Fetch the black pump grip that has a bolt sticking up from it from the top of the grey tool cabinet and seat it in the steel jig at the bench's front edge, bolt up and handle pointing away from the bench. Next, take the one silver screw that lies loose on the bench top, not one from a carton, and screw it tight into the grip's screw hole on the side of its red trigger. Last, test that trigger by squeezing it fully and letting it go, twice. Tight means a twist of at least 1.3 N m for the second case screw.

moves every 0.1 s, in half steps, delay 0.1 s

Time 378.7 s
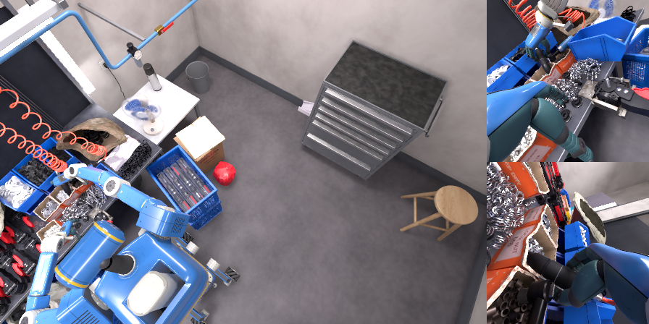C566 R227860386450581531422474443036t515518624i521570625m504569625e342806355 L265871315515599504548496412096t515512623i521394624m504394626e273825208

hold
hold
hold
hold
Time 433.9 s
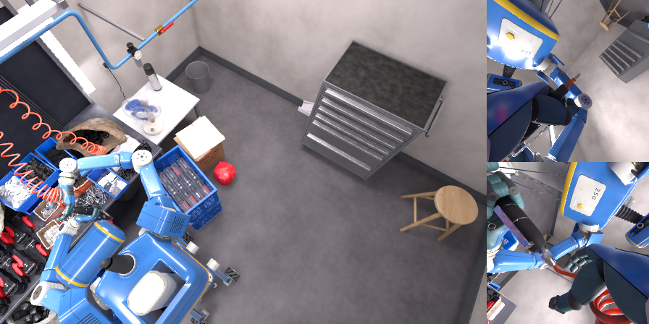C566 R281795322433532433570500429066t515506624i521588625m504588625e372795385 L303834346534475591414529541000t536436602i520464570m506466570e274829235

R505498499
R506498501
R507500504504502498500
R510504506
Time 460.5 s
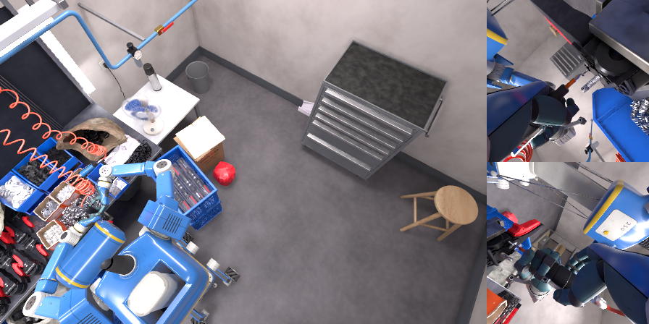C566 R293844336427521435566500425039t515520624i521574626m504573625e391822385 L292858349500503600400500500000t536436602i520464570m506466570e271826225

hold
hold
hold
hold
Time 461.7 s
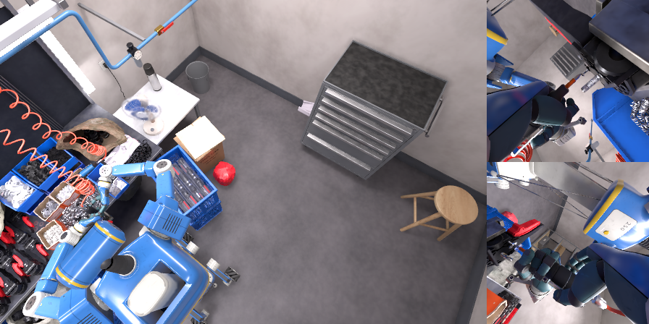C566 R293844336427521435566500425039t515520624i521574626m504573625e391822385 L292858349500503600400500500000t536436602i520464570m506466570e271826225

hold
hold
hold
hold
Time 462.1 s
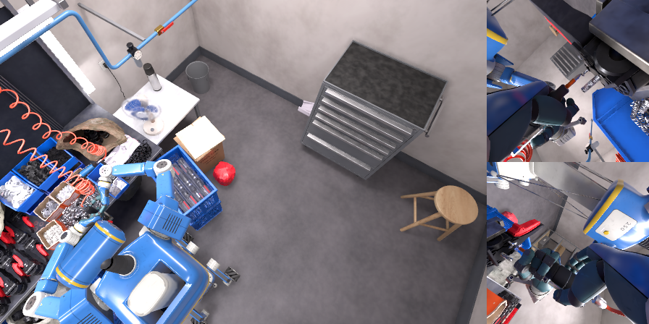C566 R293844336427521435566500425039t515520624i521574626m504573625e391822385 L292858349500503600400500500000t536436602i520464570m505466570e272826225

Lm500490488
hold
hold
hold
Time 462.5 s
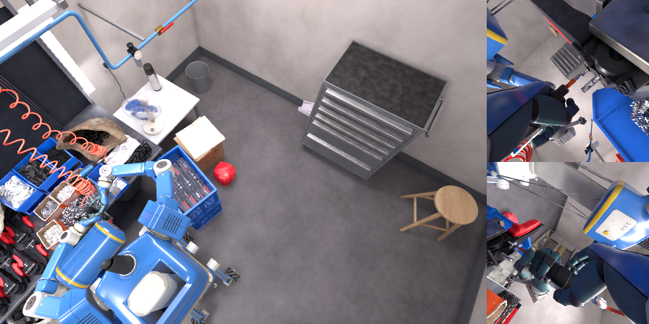C566 R293844336427521435566500425039t515520624i521574626m504573625e391822385 L292858349500503600400500500000t536436602i520464570m505466570e272826225

Lm501491487
hold
hold
hold
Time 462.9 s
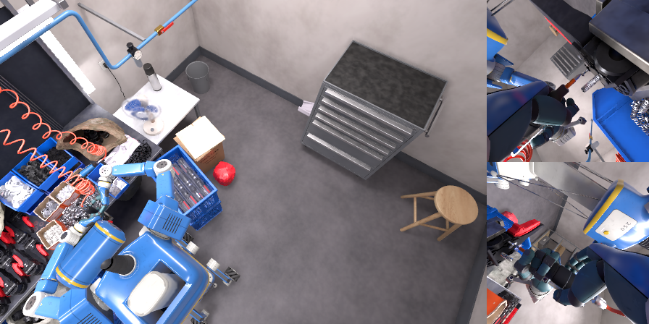C566 R293844336427521435566500425039t515520624i521574626m504573625e391822385 L292858349500503600400500500000t536436602i520464570m506466569e271826225

hold
R500500500 L502498501
R500498500 L500496500
R501494498 L502494501
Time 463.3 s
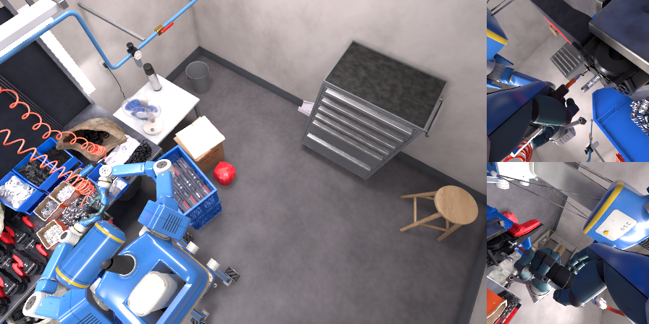C566 R293844336427521435566500425039t515520624i521574626m504573625e391822385 L292858349500503600400500500000t536436602i520464570m506466569e271826225

R503492499 L503492499
L503492499m500490488
hold
hold
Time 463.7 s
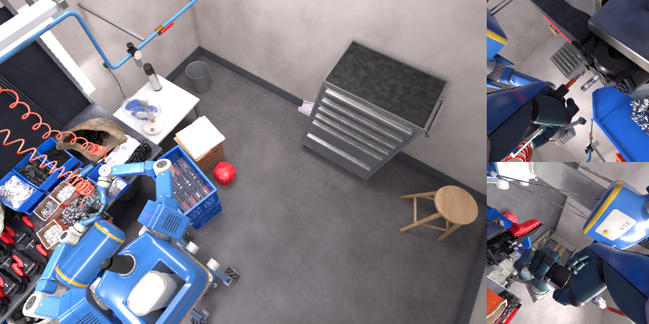C566 R293843336427522435566500425039t516520624i521574626m504573626e391821385 L292857350500503600400500500000t536436602i520464570m506466570e272827224

hold
hold
hold
hold
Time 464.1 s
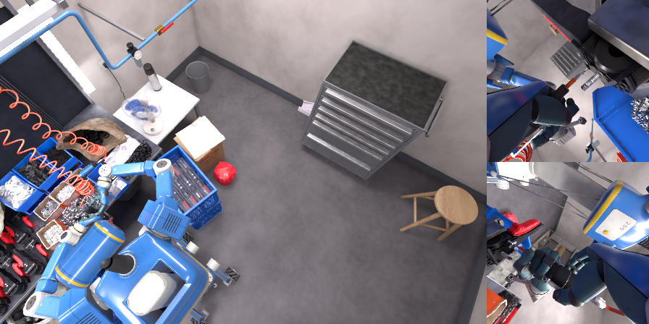C566 R293843336427522435566500425039t516520624i521574626m504573626e391821385 L292857350500502600400500500000t536436602i520464570m506466570e272827224

Lm499490488
hold
hold
hold
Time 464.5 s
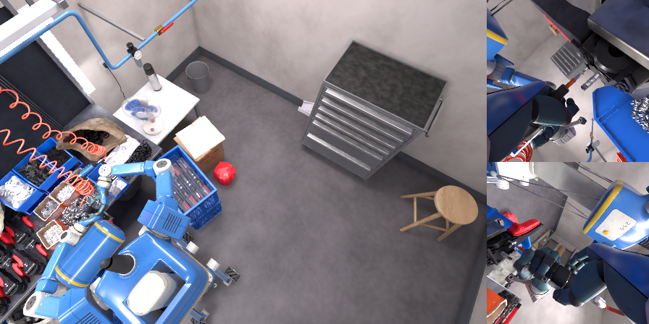C566 R293843336427522435566500425039t516520624i521574626m504573626e391821385 L292857350500502600400500500000t536436602i520464570m505466570e272827224

Li500491487
hold
hold
hold
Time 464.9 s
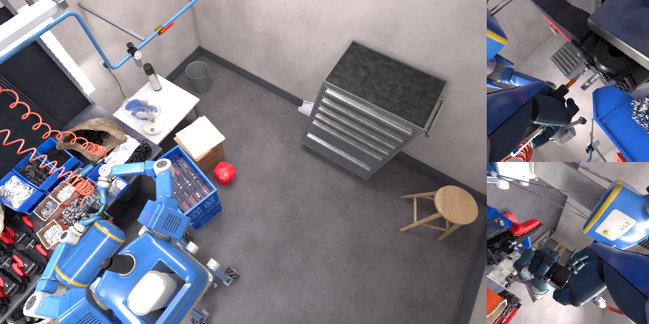C566 R293843336427522435566500425039t516520624i521574626m504573626e391821385 L292857350500502600400501500000t536436602i520464570m505466570e272827224

hold
Lm500490488
hold
hold
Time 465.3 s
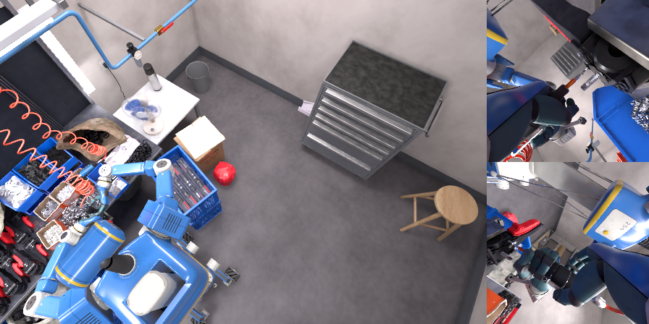C566 R293843336427522435566500425039t516520624i521574626m504573626e391821385 L292857350500502600400501500000t536436602i520464570m505466570e272827224

hold
Lm501491487
hold
hold
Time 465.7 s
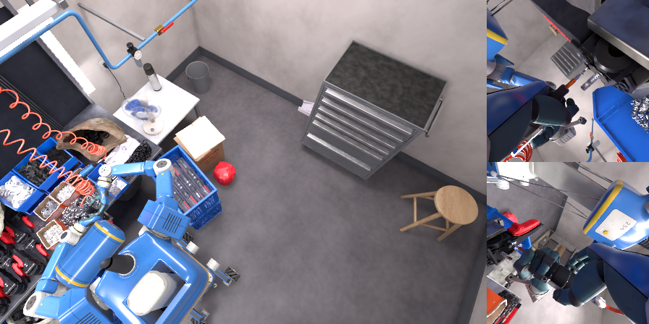C566 R293843336427522435566500425039t516520624i521574626m504573626e391821385 L292857350500502600400501500000t536436602i520464570m505466570e272827224

hold
hold
Li501492487
hold
hold
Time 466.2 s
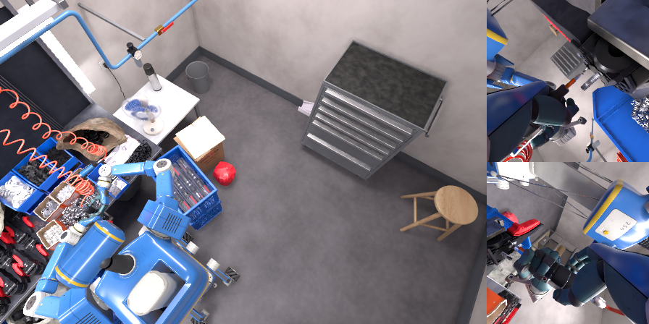C566 R293843336427522435566500425039t516520624i521574626m504573626e391821385 L292857350500502600400501500000t536436602i520464570m506466569e272827224

hold
hold
Lm500490488
hold
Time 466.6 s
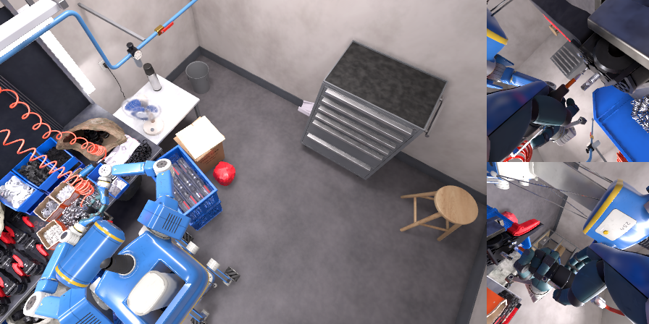C566 R293843336427522435566500425039t516520624i521574626m504573626e391821385 L292857350500502600400500500000t536436602i520464570m506466569e272827224

hold
R501498498 L501496498
hold
L501496498499500502500
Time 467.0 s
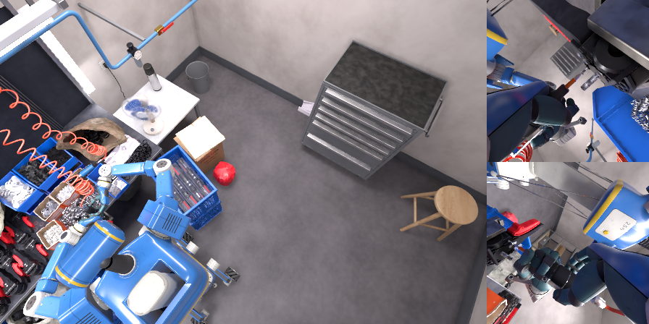C566 R293843336427522435566500425039t516520624i521574626m504573626e391821385 L292857350500502600400500500000t536436602i520464570m506466570e272827224

R503498499500492500500 L499496497499494502500m499490488
R501498498500484500500 L498496496500486500500
R499498497500482500500 L496496495500482500500
R498498499501480498500 L494496494499482502500
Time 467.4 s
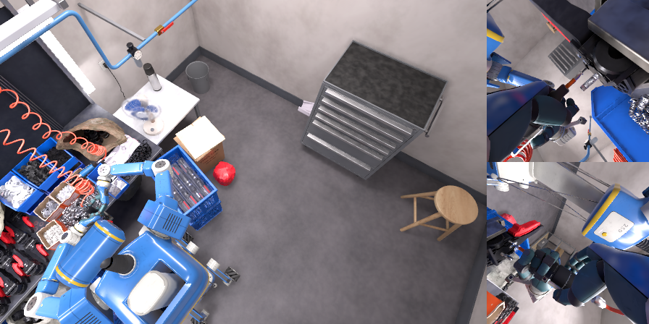C566 R293843336430521431570500429039t515520624i521574626m504573626e388821384 L291857350495502600400501495000t536436602i520464570m505466570e272828223

R498498499501480498500 L496496495499482502500
R500496500500482500500 L496496495499482502500
R501496498500488500500 L498496496499488502500
Lm500490488
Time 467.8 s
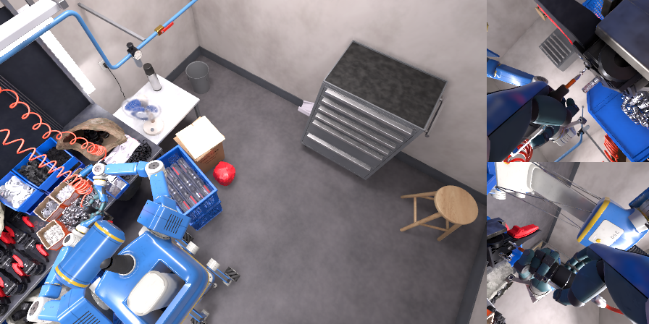C566 R293843336441522423579500439039t515520624i521574626m504573626e381820382 L289857349481502598402500481000t536436602i520464570m505466570e274831219

hold
hold
hold
hold
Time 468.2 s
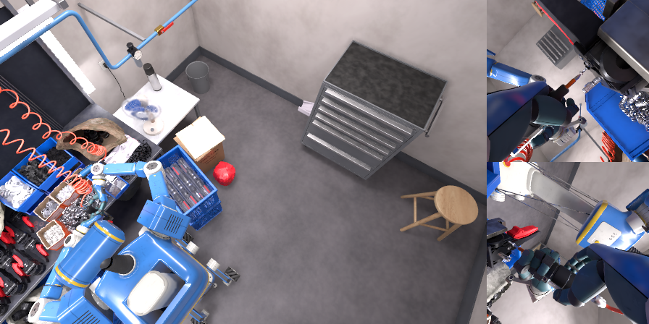C566 R293843336442522421580500441039t515520624i521574626m504573626e380820382 L289857349479502598402500479000t536436602i520464570m505466570e275832218

hold
Lm501490488
hold
hold
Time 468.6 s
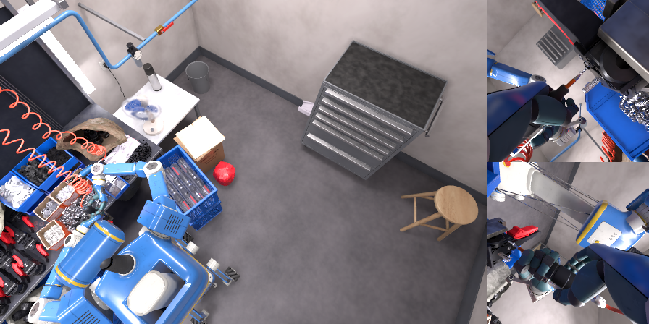C566 R293843336442522422580500441039t515520624i521574626m504573626e380820382 L289857349479502598402500479000t536436602i520464570m506466570e275832218

hold
hold
hold
hold
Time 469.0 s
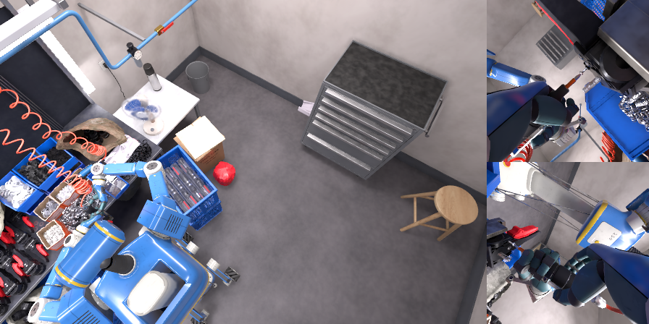C566 R293843336442522422580500441039t515520624i521574626m504573626e380820382 L289857349479502598402500479000t536436602i520464570m506466570e275832218

Lm500490488
Li500491487
hold
hold
hold
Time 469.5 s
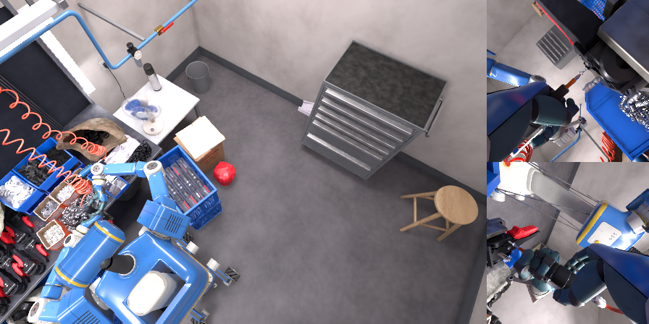C566 R293843336442522422580500441039t515520624i521574626m504573626e380820382 L289857349479502598402500479000t536436602i520464570m506466570e275832218

hold
hold
hold
Li501491487
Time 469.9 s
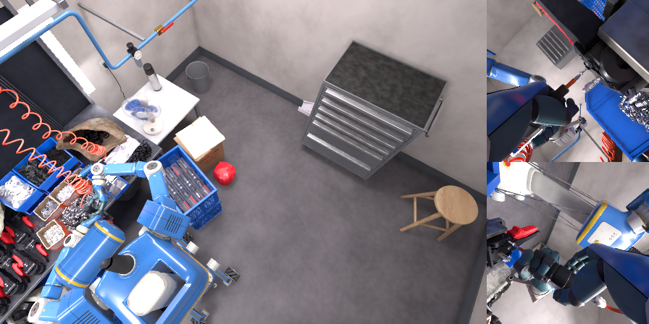C566 R293843336442522422580500441039t515520624i521574626m504573626e380820382 L289857349479502598402500479000t536436602i520464570m506466570e275832218

hold
hold
hold
hold
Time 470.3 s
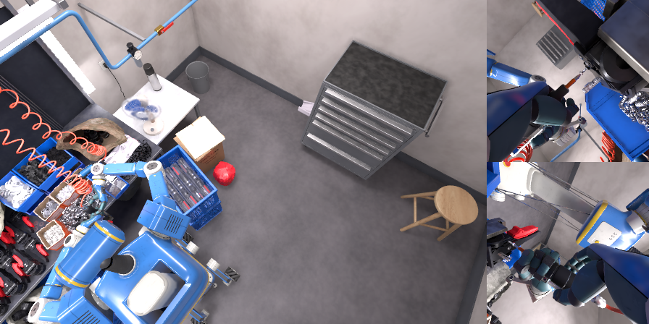C566 R293843336442522422580500441039t515520624i521574626m504573626e380820382 L289857349479502598402500479000t536436602i520464570m506466570e275832218

hold
hold
hold
hold
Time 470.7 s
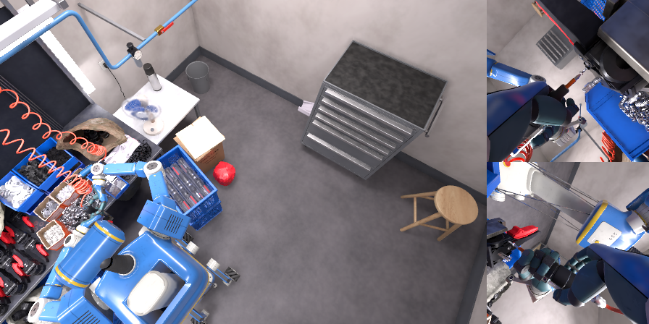C566 R293843336442522422580500441039t515520624i521574626m504573626e380820382 L289857349479502598402500479000t536436602i520464570m506466570e275832218

hold
hold
Lm500490487
hold
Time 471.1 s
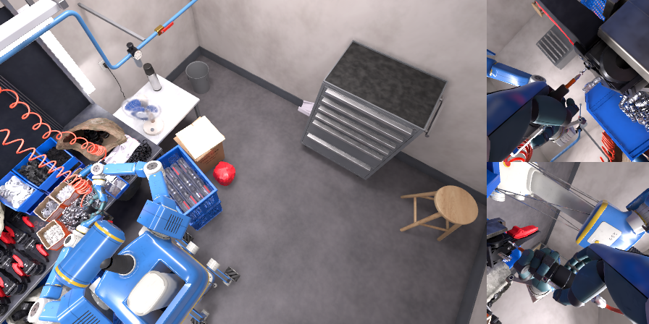C566 R293843336442522422580500441039t515520624i521574626m504573626e380820382 L289857349479502598402500479000t536436602i520464570m506466570e275832218

hold
Li501491488
hold
hold
hold
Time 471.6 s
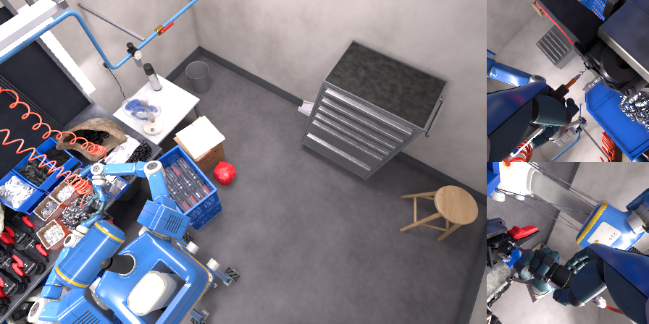C566 R293843336442522422580500441039t515520624i521574626m504573626e380820382 L289857349479502598402500479000t536436602i520464570m506466570e275832218

hold
hold
Rt503514498m499494498
hold
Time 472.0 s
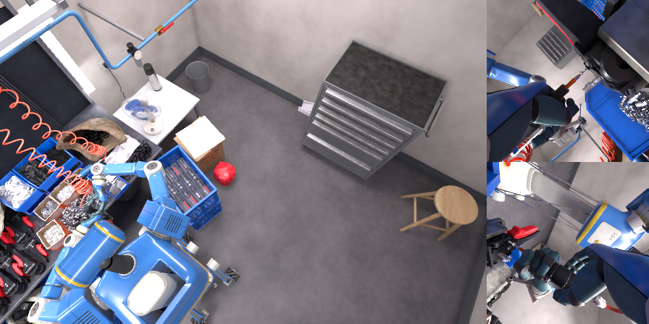C566 R293843336442522422580500441039t515520624i521574626m504573626e380820382 L289857349479502598402500479000t536436602i520464570m506466570e275832218

hold
hold
hold
hold
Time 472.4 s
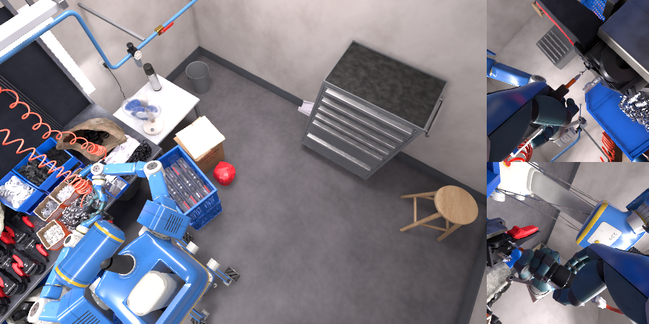C566 R293843336442522422580500441039t516520624i521574626m503573626e380820382 L289857349479502598402500479000t536436602i520464570m506466570e275832218

hold
Lm499490488
hold
hold
